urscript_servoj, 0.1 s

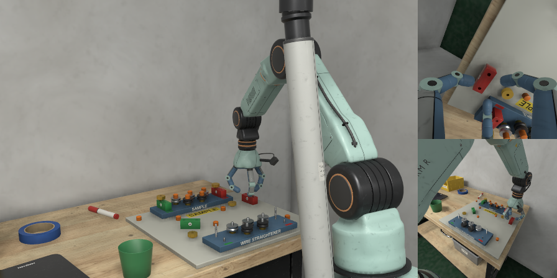R joints 14 30 91 2 51 -108, 509 -133 46, -1 0 -100, -3 100 0, 50, tips 0 -33 134, 28 16 134, -29 17 134. Torso joints 271. Base. Camera -599 803 509, 80 -57 -19, -58 -81 -2
servoj([0.2496, 0.5312, 1.5859, 0.0429, 0.8939, -1.8766])
rq_move(166)
set_thumb([0.000, -0.033, 0.134])
set_index([0.028, 0.016, 0.134])
set_middle([-0.029, 0.017, 0.134])
set_torso([0.271])
set_base([0.000, 0.000, 0.0000])

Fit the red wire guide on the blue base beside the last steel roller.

servoj([0.2495, 0.5341, 1.5871, 0.0432, 0.8897, -1.8676])
set_thumb([0.000, -0.032, 0.134])
set_index([0.029, 0.017, 0.134])
